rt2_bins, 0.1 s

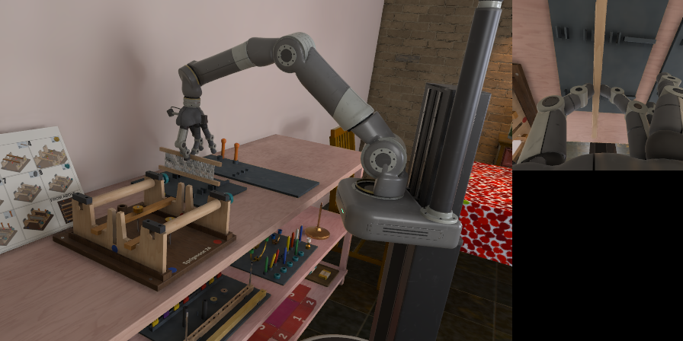R 672 -273 132, 0 0 -100, -44 -90 0, 4, tips 0 -17 175, 30 106 171, 0 11 177, -30 106 171. Base. Camera 374 1137 543, 4 -95 -30, -99 -6 9

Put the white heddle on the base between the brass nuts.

0 128 141 141 128 128 142 255 128 128 128 128 125 129 128 128 128 128 126 129 128 128 128
